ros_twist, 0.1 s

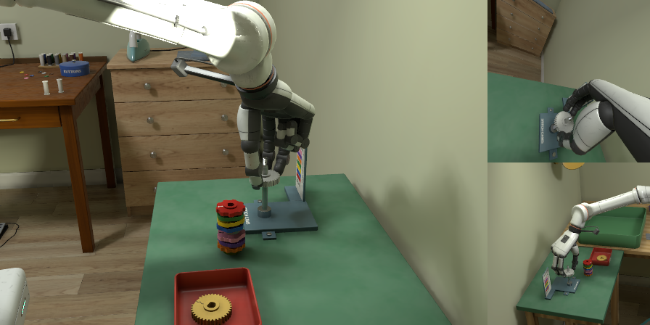R 635 103 102, 0 0 -100, 67 74 0, 49, tips 21 31 176, 34 102 178, 9 101 177, -14 61 79, -31 60 72. Base. Camera 393 -658 454, 24 89 -39, 97 -26 -1

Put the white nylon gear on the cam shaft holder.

twist: {linear: {x: 0.001, y: -0.003, z: -0.133}, angular: {x: 0.00, y: 0.00, z: 0.00}}
gripper: {position: 0.034}
thumb: {thumb_x: 0.000, thumb_y: 0.000, thumb_z: 0.000}
index: {index_x: 0.000, index_y: 0.000, index_z: 0.000}
middle: {middle_x: 0.000, middle_y: 0.000, middle_z: 0.000}
ring: {ring_x: 0.000, ring_y: 0.000, ring_z: 0.000}
little: {little_x: 0.000, little_y: 0.000, little_z: 0.000}
cmd_vel: {linear: {x: 0.000, y: 0.000}, angular: {z: 0.00}}
